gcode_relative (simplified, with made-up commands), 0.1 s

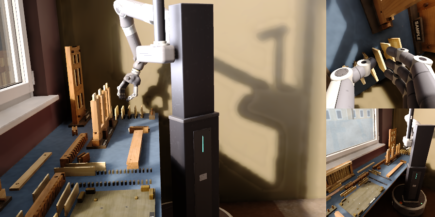R 625 8 154, 19 38 -91, 77 52 38, 19, tips 0 -22 176, 30 20 178, 0 20 178, -30 21 178. Base. Camera -1325 980 529, 82 -53 -21, -55 -83 -4

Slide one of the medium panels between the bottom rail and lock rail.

G91 G1 X3.4 Y-4.2 Z-2.7 A-2.6 B0.7 C2.8 S19.5
